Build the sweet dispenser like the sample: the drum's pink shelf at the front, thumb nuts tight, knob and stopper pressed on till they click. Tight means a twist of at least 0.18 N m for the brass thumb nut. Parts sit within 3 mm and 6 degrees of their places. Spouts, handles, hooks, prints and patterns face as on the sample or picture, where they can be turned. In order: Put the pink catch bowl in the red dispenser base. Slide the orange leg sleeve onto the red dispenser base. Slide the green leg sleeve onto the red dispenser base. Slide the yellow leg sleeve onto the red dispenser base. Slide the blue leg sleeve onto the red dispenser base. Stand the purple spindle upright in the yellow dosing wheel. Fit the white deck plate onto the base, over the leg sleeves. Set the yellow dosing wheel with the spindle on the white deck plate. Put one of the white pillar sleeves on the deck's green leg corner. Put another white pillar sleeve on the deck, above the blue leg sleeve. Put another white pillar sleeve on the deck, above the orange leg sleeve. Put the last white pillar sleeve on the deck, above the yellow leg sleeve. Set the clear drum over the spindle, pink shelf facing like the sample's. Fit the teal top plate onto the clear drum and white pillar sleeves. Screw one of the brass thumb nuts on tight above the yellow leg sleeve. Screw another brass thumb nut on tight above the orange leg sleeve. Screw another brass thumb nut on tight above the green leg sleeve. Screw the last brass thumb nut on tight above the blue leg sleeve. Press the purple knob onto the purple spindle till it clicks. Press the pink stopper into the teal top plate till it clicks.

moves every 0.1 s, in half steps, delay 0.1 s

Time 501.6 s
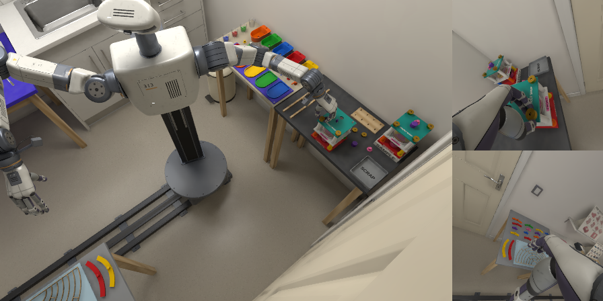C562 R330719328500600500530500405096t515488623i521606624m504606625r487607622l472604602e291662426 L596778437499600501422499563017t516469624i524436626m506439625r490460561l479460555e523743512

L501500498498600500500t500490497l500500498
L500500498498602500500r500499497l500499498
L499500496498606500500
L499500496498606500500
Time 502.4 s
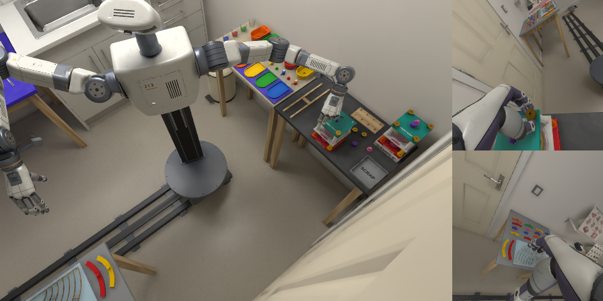C562 R330719327500600500530500405096t515488623i521606624m504606625r487607622l472604602e291662426 L596779436499600500554500584017t515470624i524436626m506439625r490459556l478459551e545728496

L499498502500516500500t501493498
L499500502
Lt501492498i500506498
Lm500503499
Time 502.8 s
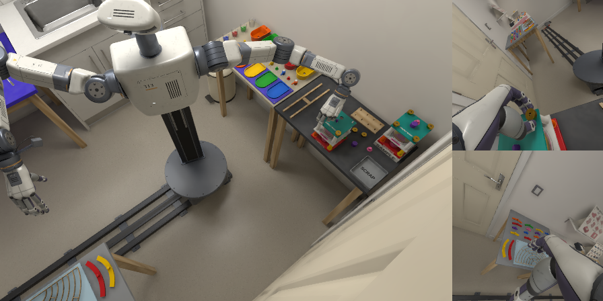C562 R330719328500600500530500405096t515488623i521606624m504606625r487607622l472604602e291662426 L596779436499600500564500577017t515470624i523436626m506439625r490457556l478458551e547727495

L498500500500498500500t500497499i500502499m500501499
L500500502500494500500t500501500i499499500m500499500
L500500502500478500500t500502500i499497500m500497500
L499498502500460500500t500504500i499495500m500495500
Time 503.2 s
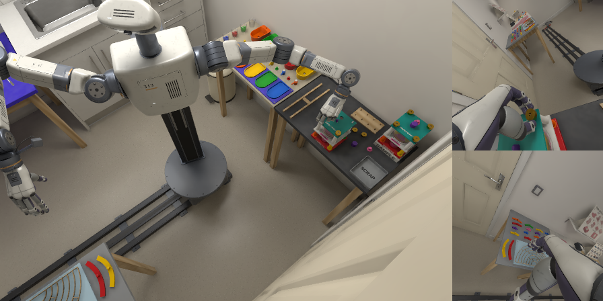C562 R330719327500600500530500405096t515488623i521606624m504606625r487607622l472604602e291662426 L596778436499600500558500581020t515471624i523434626m506437625r490457556l478458551e545728496

L499500502502436500500t500507500i500494500m500491500r500501502l500501501e458526548
L500500502502410500500i500496500m500493500r500502506l501502505
L500500502500398498500t501502500i501499500m500497500r500501504l500501503
L500498502500396498500r500503504l501501505
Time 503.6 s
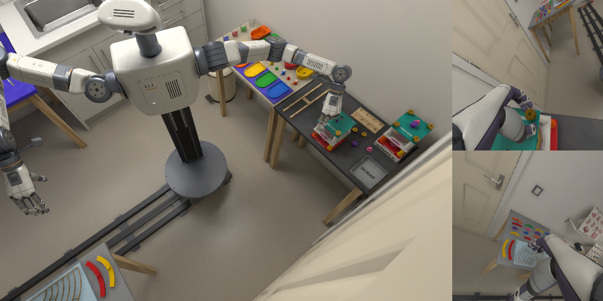C562 R330719328500600500530500405096t515488623i521606624m504606625r487607622l472604602e291662426 L596779437499600501511499599033t514477624i523429626m506429625r490459560l478460554e534735507

L499498502500398500500r500502504l500501504
L498500500500400500500e444546516
L498500500500400498500l500500502
L500500498500398498500r500500502
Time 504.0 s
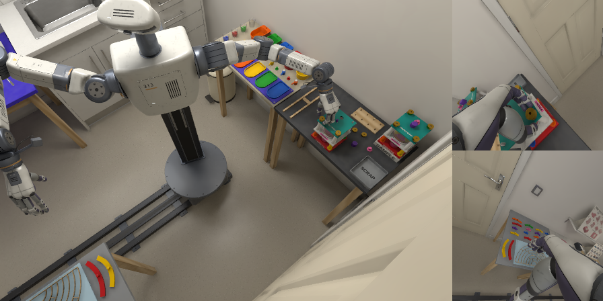C562 R330719328500600500530500405096t515488623i521606624m504606625r487607622l472604602e291662426 L596778437499600501440499580032t515477624i524430626m506430625r490461564l478461558e523743512

L500500500500400500500l501500501e489542472
L498502500500398500500r500499501
L498502500502394500500r500499501
L500500498502396501500e538518439
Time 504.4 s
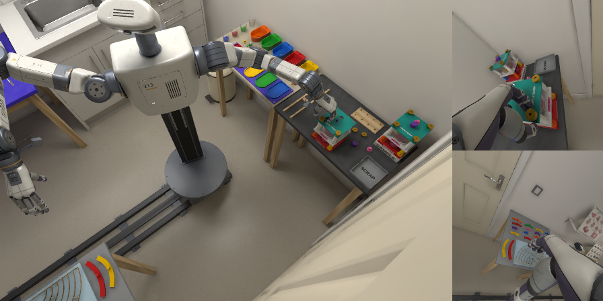C562 R330719328500600500530500405096t515488623i521606624m504606625r487607622l472604602e291662426 L595778437500600499401500516032t515477624i524430626m506430625r490460566l479461559e522753503

L500500498502408501500t500496500i500506500m500505500
L500500500502428501500
L500500500502454501500t500496500i500506500m500505500e524504463
Lt500496500i500506500m500505500
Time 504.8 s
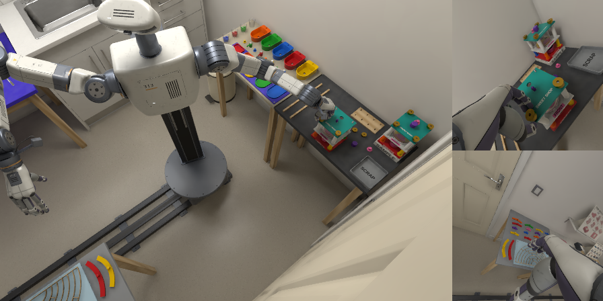C562 R330719328500600500530500405096t515488623i521606624m504606625r487607622l472604602e291662426 L595778437500600499410499456024t515473624i524435626m506434625r490460566l479461560e529755492

L499502502502510501500i500506500m500505500
L500500502500534500500t500501500i500500499m500505500
L500502502500560500500t499498500i499503499m500501500
L500502502500586502500t499493498i499505498m500501499r500500499l500500499
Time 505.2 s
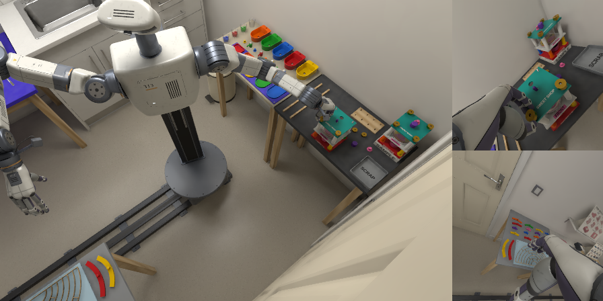C562 R330719328500600500530500405096t515488623i521606624m504606625r487607622l472604602e291662426 L595778437500600501403500476021t516474625i524437625m506439626r490460566l479461560e526753498

L500502500499600502500t500487497i499507498m500502498r500500497l500500497e471468571
L502500500498604500500i499508498m500504498
L502500500498606500500r500500497l501500497
L501500498498602500500i498509498r500500497l501499498
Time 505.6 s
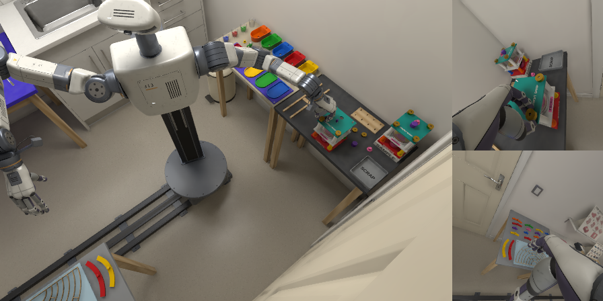C562 R330719328500600500530500405096t515488623i521606624m504606625r487607622l472604602e291663426 L596779437499600501409498541017t515470624i524437626m507439625r491460563l479461557e523745511

L501500498498600500500l501499498
L500500498498600500500r500500497l500500498
L500500498498600500500
L500500498498602500500t502491497r499500497l500500498
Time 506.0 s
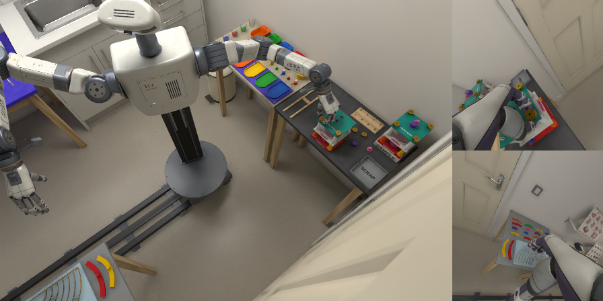C562 R330719328500600500530500405096t515488623i521606624m504606625r487607622l472604602e291663426 L596779437500600501461499592017t515470624i524437626m507439625r491460560l479460554e529737512

L500500498499606502500
L500500498499606502500
L498500499498596500500t501494499i499507498m499501500r500499499l500499499
L498498500500578500500
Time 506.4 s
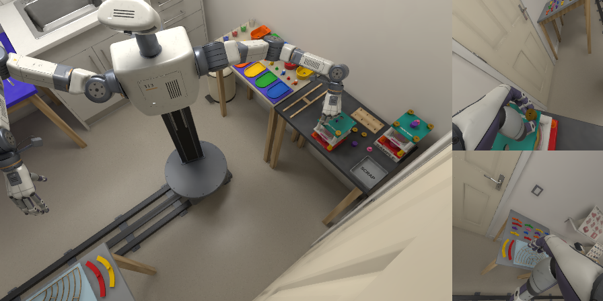C562 R330719328500600500530500405096t515488623i521606624m504606625r487607622l472604602e291663426 L596779436499600500536500593017t515471624i524437626m507440624r490460558l479460553e543730500

L499498502500552500500l500499499
L500500502500524500500t501493498r500498499
L500500502t502491498m500502499
Li499508498m500503499
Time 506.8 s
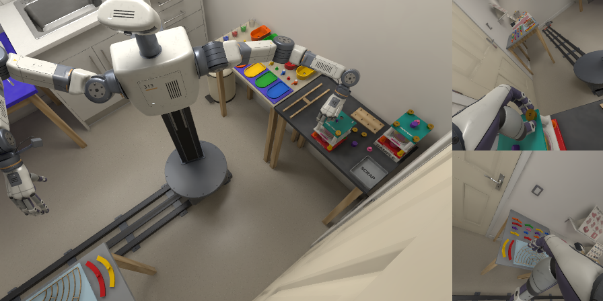C562 R330719327500600500530500405096t515488623i521606624m504606625r487607622l472604602e291663426 L596779436499600500564501577017t515470624i524437626m506439625r490458557l478459551e547726495

Lt502490497i499509497m500503498
Lt501494498i499506498m500502499
L500500502500496500500t500499500i500501500m500501500
L500500502500486500500t500502500i500498500m500498500
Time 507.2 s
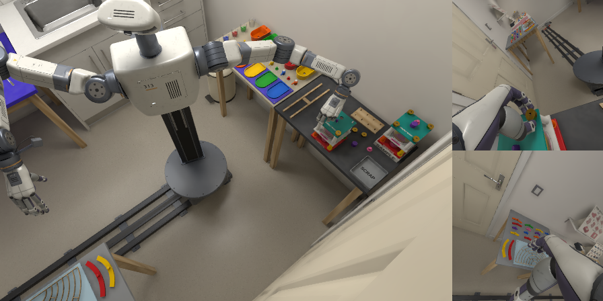C562 R330719327500600500530500405096t515488623i521606624m504606625r487607622l472604602e291663426 L596779436499600500562501578018t515471624i524436626m506439625r490458557l478459551e547726495

L500500502501468498500t500504500i500496500m500496500
L500500502501446498500t500507500i499492499m500491500r500501501l500501501e463524542
L500500502500420500500r500501504l500501504
L501500504500402500500t500502500i500497499l500501503
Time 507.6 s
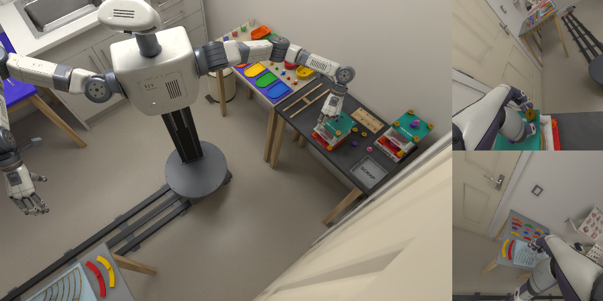C562 R330719328500600500530500405096t515488623i521606624m504606625r487607622l472604602e291662426 L596779437499600501519499598033t515477624i523428625m506430625r490459559l478460554e540731503

L499500504500396500500r500501503l501502503
L499498502500396498500m501500500r500501505l501502503
L498498500500400498500r500501505l501501503e442540525
L498500500500400500500
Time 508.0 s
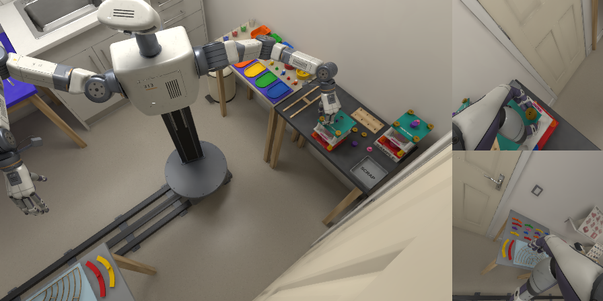C562 R330719328500600500530500405096t515488623i521606624m504606625r487607622l472604602e291662426 L596779437499600501454499589032t515477624i524429625m506430625r490460564l479462557e526739512

L500502498500400500500l500500502e469542493
L500502500502402500500r500500501
L498500500500398500500l500500501
L498500500500396500500
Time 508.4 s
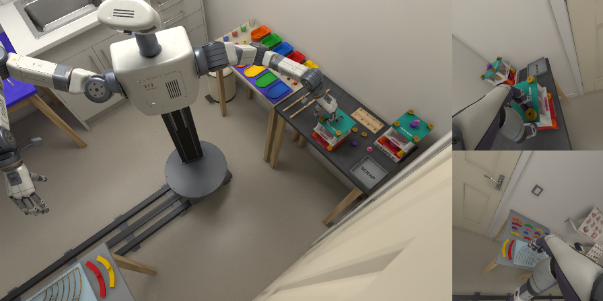C562 R330719328500600500530500405096t515488623i521606624m504606625r487607622l472604602e291662426 L595779437499600500406499533032t515477624i524429625m507430625r490460566l479462559e522748509

L498500500502396500500e530526441
L500500500504400499500t500496500i500504500m500505500e542512438
L500500500502418501500
L500500500502442501500m500505500
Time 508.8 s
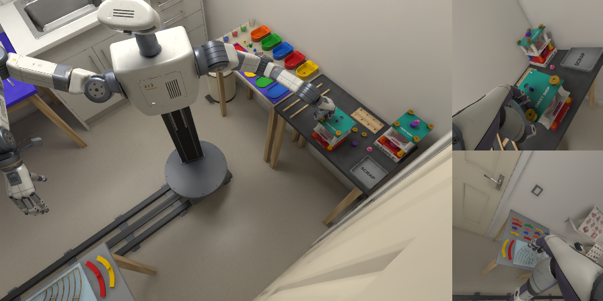C562 R330719328500600500530500405096t515488623i521606624m504606625r487607622l472604602e291662426 L595778437500600499409500459025t515474624i524433625m507434625r490460566l479462559e528753496

L498502500502472501500t500497500i500503500m500505500
L500500502502500501500t500497500i500503500m500505500
L500500502500526502500t500497500i500503500m500505500e496488526
L502500501500550500500t500502500i500504500m500505500
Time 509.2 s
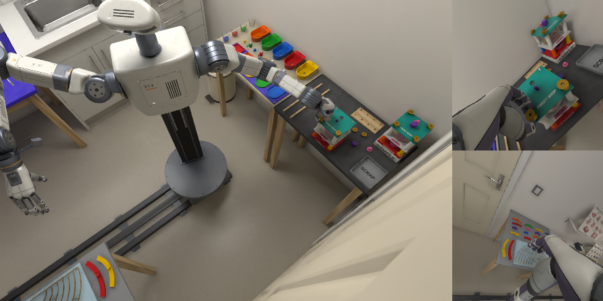C562 R330719328500600500530500405096t515488623i521606624m504606625r487607622l472604602e291662426 L595778437499600500408499460021t515473624i524435625m507438626r490460566l479462559e529753495

L502502501500576500500t500499500i500499500m500501500
L502502500498596500500t501494499i499500500m500501499r500500499l500499500
L500500500498602500500t501489498i499502499m499503498r500500497l500499498
L502500500498604500500t501488497i499504499m499505498l501500497
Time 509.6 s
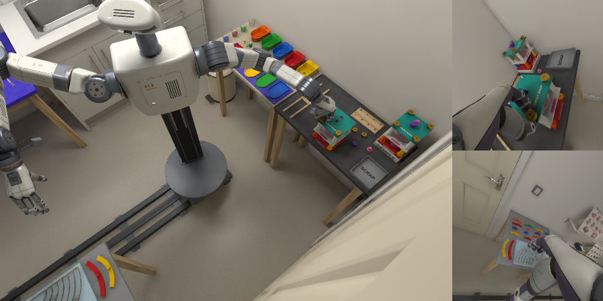C562 R330719328500600500530500405096t515488623i521606624m504606625r487607622l472604602e291662426 L595779437499600501403499524018t516471624i523435625m506440625r490460565l479461559e523748508

L502500500498602500500t500491498i500505499r500500497l501499497
L501500498498600500500t500490498i500507499m500506498r500500497l501499498
L501500498498598500500i500507498r500500497l500500498
L501500498498594500500r500500497l500500498
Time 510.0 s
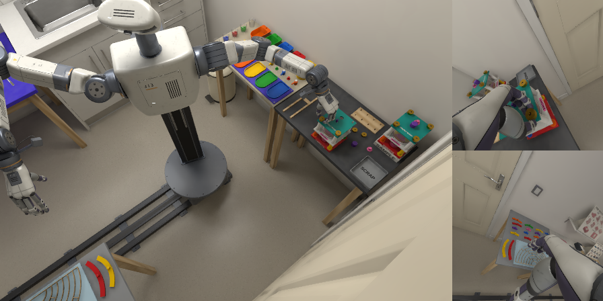C562 R330719328500600500530500405096t515488623i521606624m504606625r487607622l472604602e291662426 L596779437499600501446499584017t515470624i524435625m506441625r491460561l479460555e526738514

L500500498498598500500t500490497r500500497l500500498
L500500498498602500500
L499500496498606500500r499499498l500499498
L497500497498604500500t500492498m500505498
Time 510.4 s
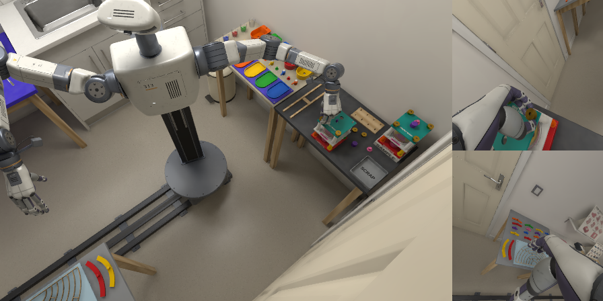C562 R330719328500600500530500405096t515488623i521606624m504606625r487607622l472604602e291662426 L596779436499600500519500598016t515470624i524436625m506441625r490460558l479460553e538732505

L498498499500586500500t500493498i499505499m500504498
L498498500500566500500t500494498i499504499m500503498r500499499l500499499
L498498500500538500500
Lr500498499
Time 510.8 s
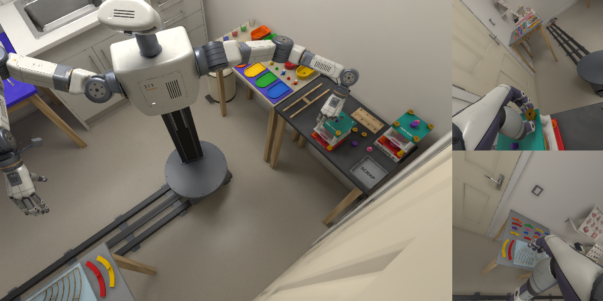C562 R330719327500600500530500405096t515488623i521606624m504606625r487607622l472604602e291662426 L596779436499600500563500577017t515470624i524436625m506441625r490459557l478458551e547726495

hold
hold
L500498502500496500500
L500498502500490500500t500497500i500502500m500502500
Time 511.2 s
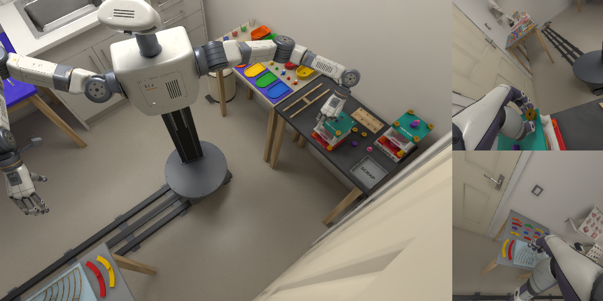C562 R330719328500600500530500405096t515488623i521606624m504606625r487607622l472604602e291662426 L596779436499600500563500577017t515470624i523435625m506440625r490457556l478458551e547726495

L499498502500474500500t500501500i500499500m500499500e483508523
L500498502500454500500t500503500i500497500m500497500
L501500504501428498500t501505500i500495500m500495500
L500500502501406498500t501506500i500495500m500491499r500502503l501502502
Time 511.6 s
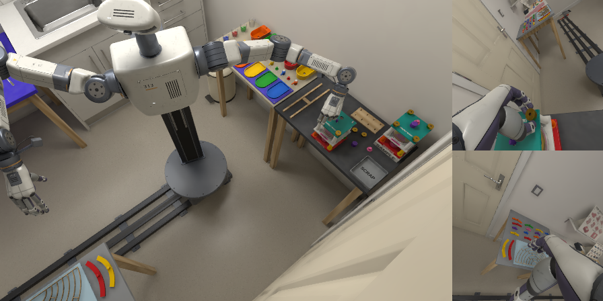C562 R330719328500600500530500405096t515488623i521606624m504606625r487607622l472604602e291662426 L596779437499600501525499597026t515474624i524431625m506436625r490457556l478458551e541730502

L499500502500396500500t500504500i500498500m500493500r500503504l501502503e431534563
L499500502500396500500i500499500r500502506l500502506
L499500502500398498500e437546528
L498500500500396498500r500501503e437578497
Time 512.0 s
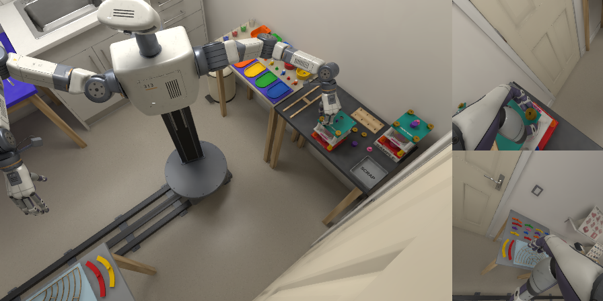C562 R330719328500600500530500405096t515488623i521606624m504606625r487607622l472604602e291662426 L596779437499600501459499591032t515477624i524430625m506430625r490460562l478461557e527738512

L500500500500394500500r500500502l501500502
L500500500500394500500r500500502e475552475
L498500499502394500500l501500502
L498502499502394500500r500500502l500500501
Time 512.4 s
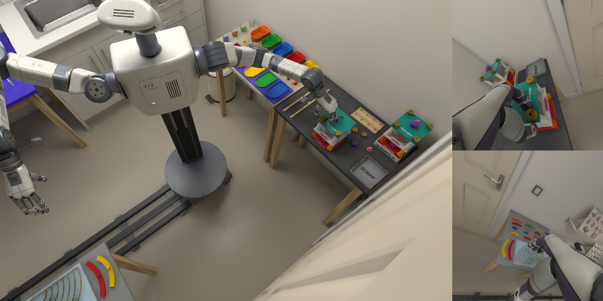C562 R330719328500600500530500405096t515488623i521606624m504606625r487607622l472604602e291662426 L595779437499600500407499536032t515477624i524430625m506430625r490460565l479461559e520751507

L498500500502394500500e524530438
L498502500502398501500t500496500i500505500m500505500e538516437
L500500498502418501500
L500500500502440501500t500496500i500505500m500505500
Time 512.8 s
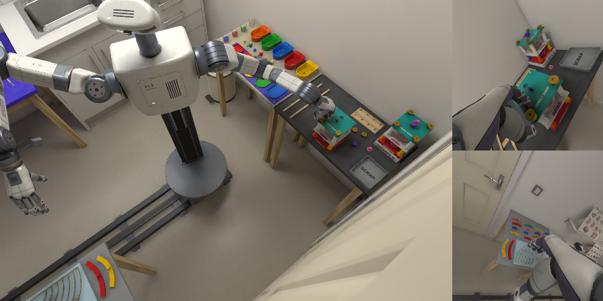C562 R330719328500600500530500405096t515488623i521606624m504606625r487607622l472604602e291662426 L595779437500600499406500466026t515474624i524433625m506433625r490460566l479461559e526756494

L498502500502470501500t500496500i500505500m500505500
L500502500502496501500t500499500i500505500m500505500
L500500502502522500500t501502500i500503500m500505500
L500500502500546500500t501500500i500501500m500501500e486484545
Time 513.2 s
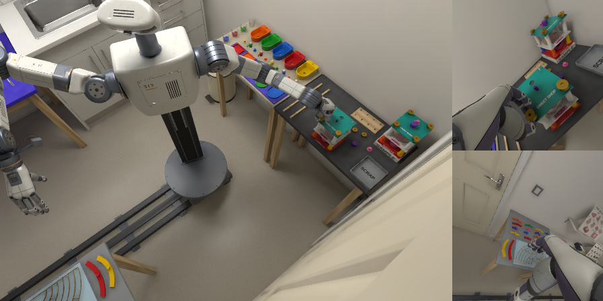C562 R330719328500600500530500405096t515488623i521606624m504606625r487607622l472604602e291662426 L595779437500600500407500464021t515474624i524437626m506439626r490460566l479461559e527756492

L500502502500574502500t501494499i499502499m500501499r500499499
L502500500499596502500t501490498i499505498m500503498r500500498l500500498
L500500500498602500500t501488497i499507498m500504498r500500497l501500497
L500500500498604500500r500500497
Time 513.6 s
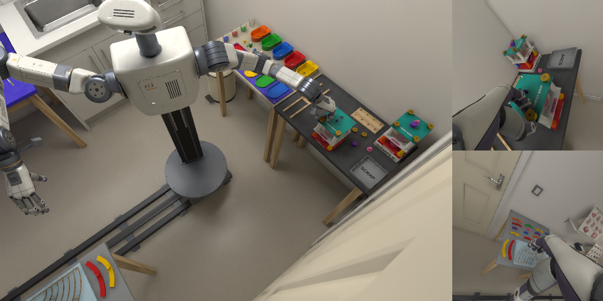C562 R330719328500600500530500405096t515488623i521606624m504606625r487607622l472604602e291662426 L595779437499600501405499531017t516470624i524436626m506440625r490460564l479461557e522751506

L502500500498604500500t500490498i499508498m500504499r500500497l501499497
L502500500498602500500t500491498r500500497
L502500500498600500500r500500497l500500498
L500500498498600500500m500504498r500500497l500500498
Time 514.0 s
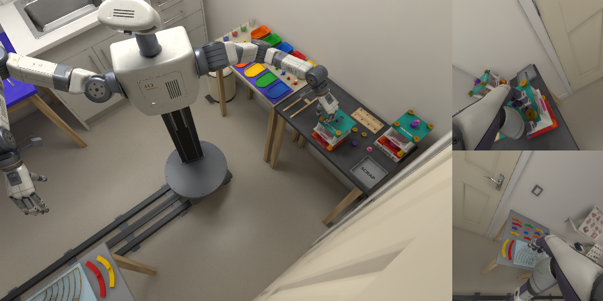C562 R330719328500600500530500405096t515488623i521606624m504606625r487607622l472604602e291662426 L596779437499600501453498588017t516470624i524436626m506440625r490460560l479460554e525741512

L500500498498602500500
L500500498498604500500r500499498l500499498
L500500498499606502500
L500500498499606502500
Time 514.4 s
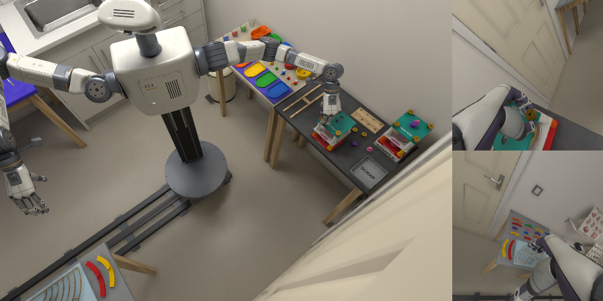C562 R330719328500600500530500405096t515488623i521606624m504606625r487607622l472604602e291662426 L596779436499600501528500596017t515470624i524437626m506440625r490459558l479459552e537734504

L500500500498586500500r499499499l500499499
L500498500500564500500t500494498i499506498m500502499
L499498502500538500500t500493498i499507498r500499499l500499499
L500500502500514500500t500494498r500499499
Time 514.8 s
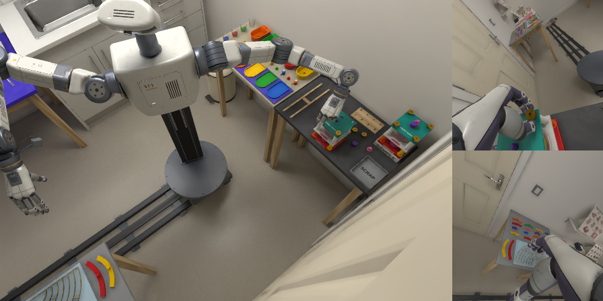C562 R330719327500600500530500405096t515488623i521606624m504606625r487607622l472604602e291662426 L596779436499600500564501577017t515471624i524437626m507440625r490459557l478458551e546727495

Lt501493499
Lt501492499i499508498m499504499r500498499
Lt501493498i499507498r500499500
L500500502500496500500t500497499i500503499m500502499
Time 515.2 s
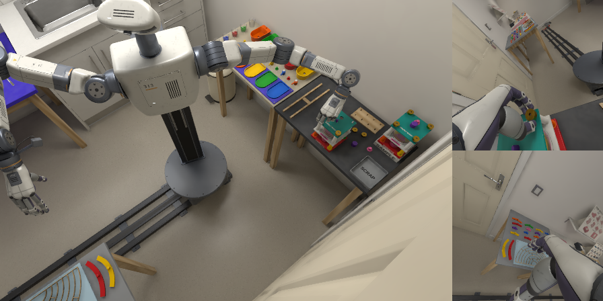C562 R330719328500600500530500405096t515488623i521606624m504606625r487607622l472604602e291662426 L596779436499600500564501577017t515470624i524436626m506440625r490457556l478458551e547727494

L500500502500492500500t500501500i500499500m501499500r500501500
L500500502500478500500t500503500i500497500m501497500r500501500
L500500502502458500500t500505500i500495500m500495500
L500500502501432498500t500506500i499494500m500491500r500500503l501502502e454530549
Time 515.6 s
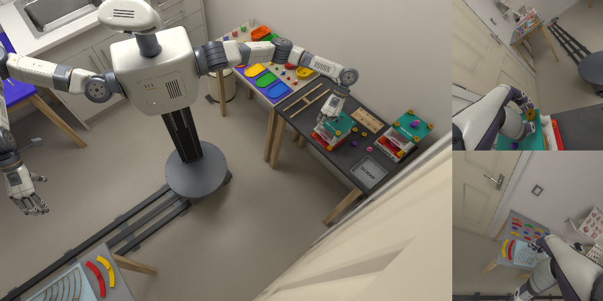C562 R330719328500600500530500405096t515488623i521606624m504606625r487607622l472604602e291662426 L596779436499600501550500587023t515473624i524433626m507437625r490458556l478458551e544730498

L500500502500410498500t500503500r500501504l500501503
L499500504500400500500i500498499m500496500r500503505l500502506
L499498504500396500500r500501506l500501504
L499498502500396498500
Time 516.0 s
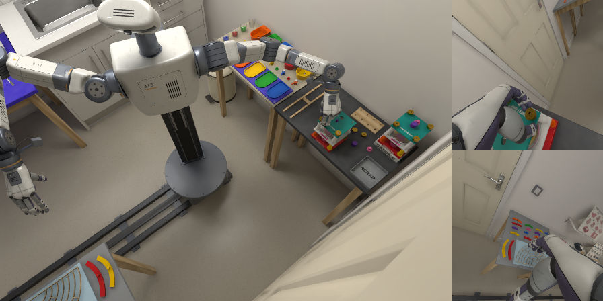C562 R330719328500600500530500405096t515488623i521606624m504606625r487607622l472604602e291662426 L596779437499600501471499596032t515476624i524429625m507430625r490460563l478461557e530737510

L498500500500400498500r500499503l500500502e446546516
L498500499500400500500r500500502
L500500498500398500500i500501500e475546482
L500502500502396500500l501500501
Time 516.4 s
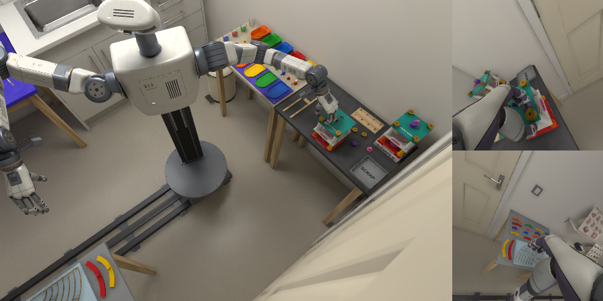C562 R330719328500600500530500405096t515488623i521606624m504606625r487607622l472604602e291662426 L595779437499600500419499558032t515476624i524429625m507430625r490460566l478461558e521747511

L498502500502396500500
L498500500502394500500
L500500500500396502500t500499500i500501500m500502500l500500501e538518437
L500500498502410501500t500496500i500503500m500505500
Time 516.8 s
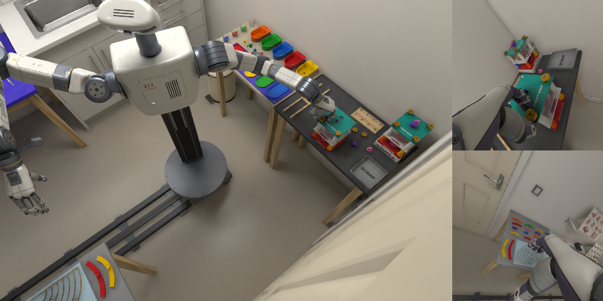C562 R330719328500600500530500405096t515488623i521606624m504606625r487607622l472604602e291662426 L595779437499600499401499485031t515476624i524430625m507430625r490460566l479461559e524754499

L500500500504430501500i500503500
L499502502502462501500t500496500i500504500m500505500
Lt500499500i500503500m500505500
L500500502500516502500t501502500i500503500m500505500
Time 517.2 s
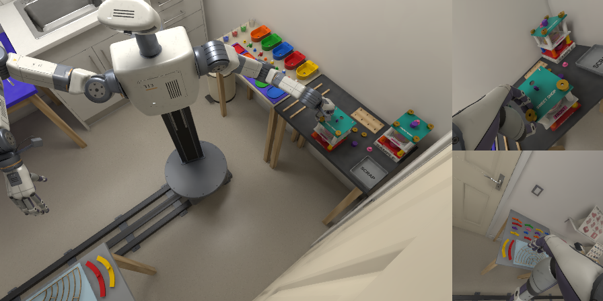C562 R330719327500600500530500405096t515488623i521606624m504606625r487607622l472604602e291662426 L595779437500600500412500453022t514473624i524435625m507437625r490460566l479461560e528756492

L502500500500540500500i500504500m500505500e491486537
L502502500500566500500m500499500
L502502500500588500500i500504500m500499500
L500500500500600500500t500498500i499500500m500502500
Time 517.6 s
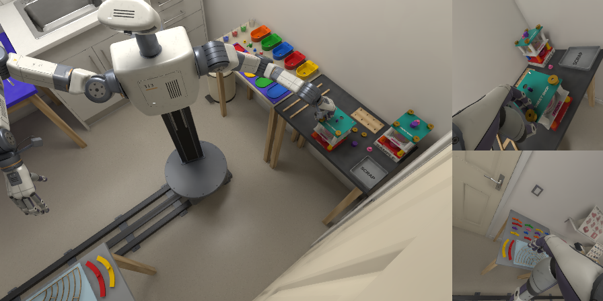C562 R330719328500600500530500405096t515488623i521606624m504606625r487607622l472604602e291663426 L596779437499600501400499497022t515475624i524437625m507438625r490460566l479461560e524752502

L500500500498606500500t500493499i499502499m500505499r500500499l500500499
L500500500498604500500t501489498i499505499m499506498r500500497l500500497
L500500500498602500500t501490497i499506498m499506497l501500497
L500500498498600500500t500492498r500500497
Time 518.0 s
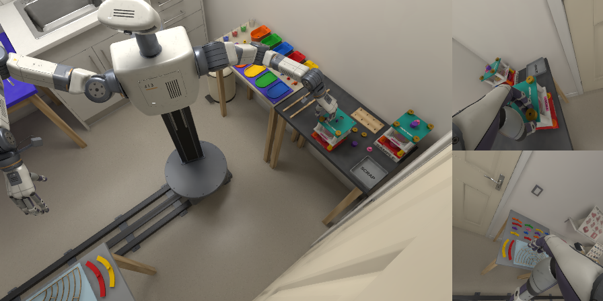C562 R330719328500600500530500405096t515488623i521606624m504606625r487607622l472604602e291663426 L596779437499600501433499574016t516470623i524436625m506441625r491460563l479461557e523743512

L500500498498600500500i499507498r500500497l501499498
L499498496499602502500t500494499l500500498
L500500498499604502500r500500497l500500498
L498500499499604502500r500500497l500500498
